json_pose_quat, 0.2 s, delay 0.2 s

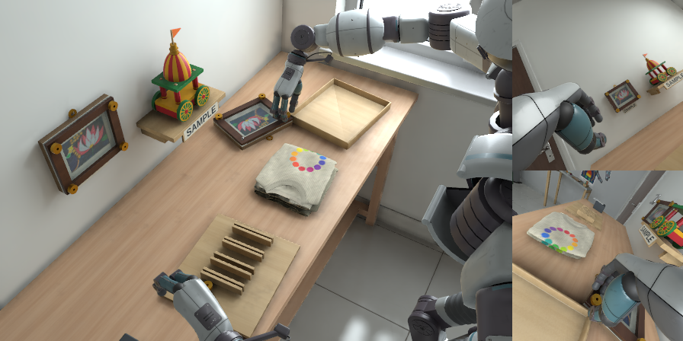R 747 -373 56, 1 0 -100, 12 99 1, 36, tips 22 30 154, 34 86 154, 9 86 154. L 533 472 247, 75 -15 -64, -63 13 -77, 24, tips 21 -35 153, 30 -80 155, 6 -80 155. Base. Camera 115 820 1112, 38 -60 -71, -85 -53 -1
{"right": {"position": [0.747, -0.373, 0.056], "rotation": [0.003, 0.059, 0.998, 0.002], "gripper": 0.036, "thumb": [0.022, 0.030, 0.154], "index": [0.034, 0.086, 0.154], "middle": [0.009, 0.086, 0.154]}, "left": {"position": [0.533, 0.472, 0.247], "rotation": [0.268, -0.572, 0.702, -0.328], "gripper": 0.024, "thumb": [0.021, -0.035, 0.153], "index": [0.030, -0.080, 0.155], "middle": [0.006, -0.080, 0.155]}, "base": [0.000, 0.000, 0.000]}

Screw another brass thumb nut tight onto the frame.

{"right": {"position": [0.749, -0.373, 0.057], "rotation": [-0.002, -0.226, 0.974, -0.001]}, "left": {"position": [0.534, 0.472, 0.247]}}
